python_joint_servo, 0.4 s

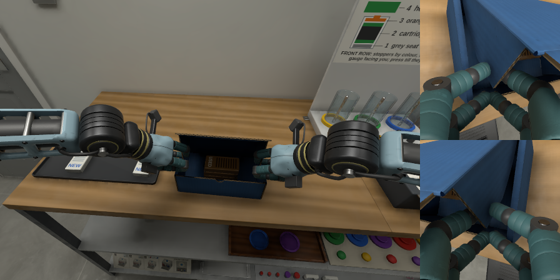R joints 111 61 -113 132 -105 47 -12, 449 -100 953, 43 42 -80, 10 -90 -42, 0, tips 19 -8 131, 19 6 129, -19 5 131, -19 -6 130. L joints 120 59 -122 130 -98 41 -20, 457 101 954, 40 -45 -80, -17 -89 42, 0, tips 19 7 131, 19 -6 130, -19 -5 130, -19 5 130. Torso joints 646. Base. Camera 135 5 1350, 71 5 -70, 7 -100 0
right.servo_j([1.940, 1.065, -1.972, 2.312, -1.833, 0.826, -0.209])
right.gripper.move(0.000)
right.move_thumb(0.019, -0.008, 0.131)
right.move_index(0.019, 0.006, 0.129)
right.move_middle(-0.019, 0.005, 0.131)
right.move_ring(-0.019, -0.006, 0.130)
left.servo_j([2.089, 1.027, -2.136, 2.263, -1.710, 0.713, -0.353])
left.gripper.move(0.000)
left.move_thumb(0.019, 0.007, 0.131)
left.move_index(0.019, -0.006, 0.130)
left.move_middle(-0.019, -0.005, 0.130)
left.move_ring(-0.019, 0.005, 0.130)
torso.move(0.646)
base.move(0.000, 0.000, 0.000)

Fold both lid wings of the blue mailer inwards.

right.servo_j([1.946, 1.075, -1.970, 2.332, -1.830, 0.832, -0.202])
right.gripper.move(0.022)
right.move_thumb(0.019, -0.020, 0.131)
right.move_index(0.019, 0.022, 0.130)
right.move_middle(-0.019, 0.019, 0.131)
right.move_ring(-0.019, -0.019, 0.130)
left.servo_j([2.087, 1.026, -2.135, 2.258, -1.699, 0.711, -0.363])
left.move_thumb(0.019, -0.015, 0.118)
left.move_index(0.019, 0.023, 0.112)
left.move_middle(-0.019, 0.021, 0.112)
left.move_ring(-0.019, -0.021, 0.112)
